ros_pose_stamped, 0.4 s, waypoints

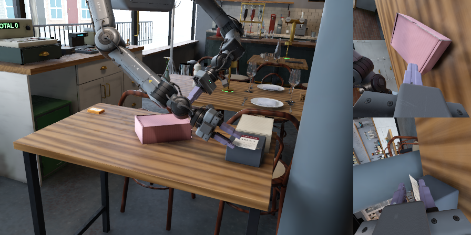R 701 -97 916, 82 43 -37, -33 -17 -93, 30. L 405 -29 966, -8 -71 -70, 8 69 -72, 0. Camera 1241 -824 1305, -71 62 -34, 64 76 5
right_pose: {position: {x: 0.7010, y: -0.0968, z: 0.9165}, orientation: {x: -0.708, y: 0.431, z: -0.291, w: 0.478}}
right_gripper: {position: 0.0296}
left_pose: {position: {x: 0.4051, y: -0.0291, z: 0.9656}, orientation: {x: -0.054, y: -0.920, z: 0.388, w: 0.023}}
left_gripper: {position: 0.0000}

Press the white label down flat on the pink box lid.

right_pose: {position: {x: 0.7010, y: -0.0966, z: 0.9165}, orientation: {x: -0.708, y: 0.431, z: -0.291, w: 0.477}}
right_gripper: {position: 0.0000}
left_pose: {position: {x: 0.4053, y: -0.0286, z: 0.9657}, orientation: {x: -0.054, y: -0.920, z: 0.388, w: 0.023}}
left_gripper: {position: 0.0004}
